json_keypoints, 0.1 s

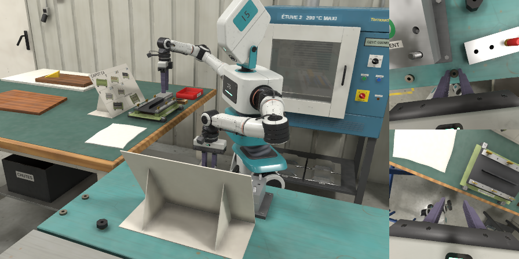R 400 -381 1123, 0 0 -100, -37 -93 0, 57. L 315 275 913, 0 0 -100, 83 -55 0, 26. Base. Camera 675 1489 1622, -22 -90 -37, -97 23 1
{"right": {"points": [399.6, -380.2, 1242.6, 414.1, -344.8, 1122.5, 385.6, -416.7, 1122.7]}, "left": {"points": [315.0, 274.3, 1033.2, 333.9, 261.9, 913.1, 295.7, 287.2, 913.2]}, "base": [0.0, 0.0, 0.000]}

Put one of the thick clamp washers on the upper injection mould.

{"left": {"points": [314.8, 274.4, 1043.8, 329.7, 264.7, 923.8, 299.9, 284.4, 923.9]}, "base": [0.2, 0.0, 0.000]}
